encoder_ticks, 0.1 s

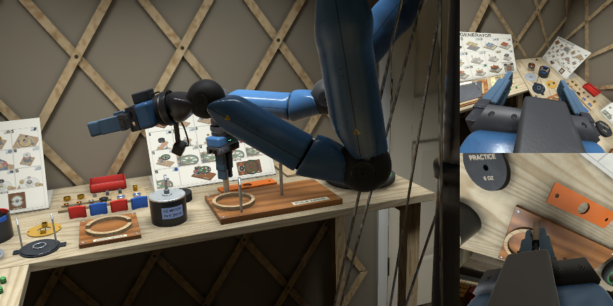R joints -18 30 64 0 -94 15, 587 -54 83, 0 0 -100, 5 -100 0, 16. L joints 25 -17 137 1 -42 -1, 481 403 341, 89 41 -21, 42 -91 0, 94. Torso joints 792. Base. Camera -379 986 531, 65 -72 -26, -75 -66 -7
1848,2388,2780,2051,976,2216,16,2337,1858,3608,2057,1568,2041,94,792,0,0,2048

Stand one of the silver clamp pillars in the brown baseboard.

1848,2388,2772,2051,985,2216,0,2336,1858,3608,2057,1568,2041,94,792,0,0,2048
